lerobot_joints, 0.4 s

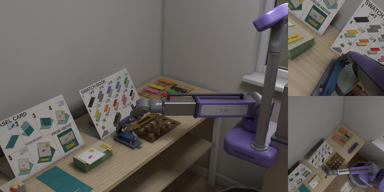R joints -45 95 149 -23 -70 52, 595 469 44, -6 8 -100, 100 -4 -7, 93, tips 16 -20 118, 21 110 116, 4 110 122, -13 112 115, -28 100 100. Torso joints 500. Base. Camera -493 1775 1135, 53 -72 -45, -81 -59 0
{"j1.pos": -44.7, "j2.pos": 94.6, "j3.pos": 149.2, "j4.pos": -22.6, "j5.pos": -69.6, "j6.pos": 51.9, "grip.pos": 100, "thumb_x.pos": 16.0, "thumb_y.pos": -20.3, "thumb_z.pos": 117.6, "index_x.pos": 21.4, "index_y.pos": 109.5, "index_z.pos": 115.9, "middle_x.pos": 4.1, "middle_y.pos": 110.3, "middle_z.pos": 121.9, "ring_x.pos": -12.8, "ring_y.pos": 112.4, "ring_z.pos": 115.3, "little_x.pos": -28.3, "little_y.pos": 99.6, "little_z.pos": 99.5, "t1.pos": 500.0, "forward.pos": 0.0, "left.pos": 0.0, "turn_left.pos": 0.0}

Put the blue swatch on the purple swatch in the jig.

{"j1.pos": -44.7, "j2.pos": 94.4, "j3.pos": 149.1, "j4.pos": -22.6, "j5.pos": -69.5, "j6.pos": 52.0, "grip.pos": 100, "thumb_x.pos": 13.1, "thumb_y.pos": -15.3, "thumb_z.pos": 118.6, "index_x.pos": 22.4, "index_y.pos": 105.7, "index_z.pos": 116.8, "middle_x.pos": 4.4, "middle_y.pos": 101.4, "middle_z.pos": 124.0, "ring_x.pos": -12.8, "ring_y.pos": 112.2, "ring_z.pos": 115.4, "little_x.pos": -28.2, "little_y.pos": 99.8, "little_z.pos": 99.8, "t1.pos": 500.0, "forward.pos": 0.2, "left.pos": -0.2, "turn_left.pos": 0.0}
